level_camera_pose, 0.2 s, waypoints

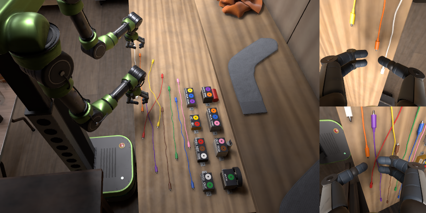R -112 1208 857, 32 95 -2, 94 -32 11, 20, tips 0 -19 130, 12 18 131, -12 18 131. L -151 1208 1321, 32 95 8, -94 32 -7, 21, tips 0 20 129, 12 -18 130, -12 -18 130. Base. Camera 1284, 0 82 57, 100 0 0
R472802464532595498594468511020t500500500i500500500m500500500 L462802580532595508406532493021t500500500i500500500m500500500 B500500500

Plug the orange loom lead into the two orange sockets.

R472809465528596498596472511021 L462809581527596508404528492022
